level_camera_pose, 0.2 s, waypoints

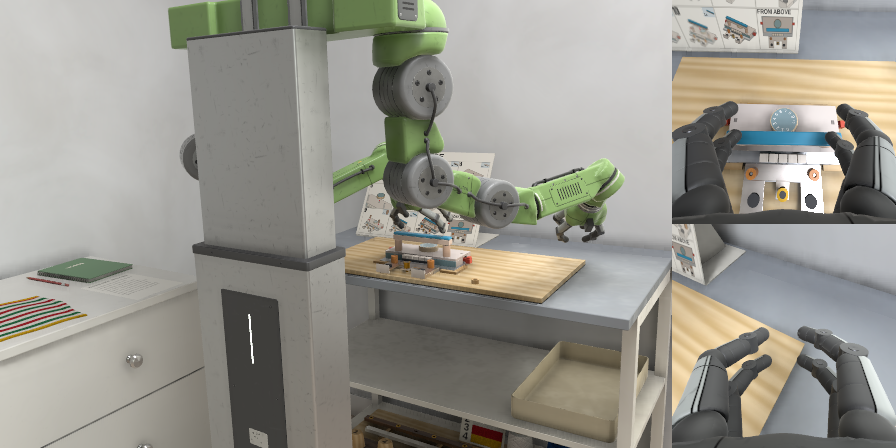R 586 385 1593, 7 64 77, 100 0 -10, 31, tips 18 -24 147, 18 23 147, -18 23 146, -18 -23 147. L 213 356 1665, 40 72 57, 81 1 -58, 110, tips 19 67 147, 18 -59 147, -18 -60 147, -18 60 147. Base. Camera 485, -1 21 98, 100 5 0
R646596648507564577600500490031t500500500i500500500m500500500r500500500 L553589666540572557581501442110t500500500i500500500m500500500r500500500 B500500500

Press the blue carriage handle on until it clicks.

R646596648507564576600500490031 L553590666540571557581500442100t500495501i500507501m500507501r500492501
